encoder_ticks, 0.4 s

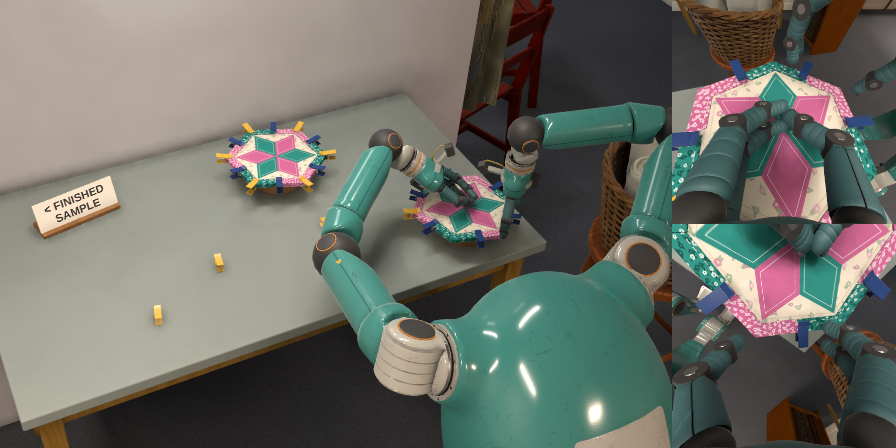R joints 141 83 -94 127 104 -87 116, 434 -221 897, 9 -10 -99, 69 -71 14, 86, tips 0 -53 146, 12 50 147, -12 50 147. L joints 107 22 -47 58 114 -80 33, 521 -174 886, -40 -72 -56, -90 42 11, 0, tips 0 7 144, 12 -3 146, -12 -2 143. Torso joints 324. Base. Camera -693 833 2182, 65 -36 -67, -45 -89 5
3658,2997,983,3488,3236,1053,3371,86,0,-53,146,12,50,147,-12,50,147,3264,2299,1518,2713,3343,1135,2420,0,0,7,144,12,-3,146,-12,-2,143,324,0,0,2048

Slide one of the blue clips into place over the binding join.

3651,2996,981,3493,3228,1059,3375,72,0,-46,146,12,45,147,-12,45,147,3255,2296,1510,2709,3336,1132,2416,0,0,6,143,12,-3,146,-12,-6,145,323,0,0,2048
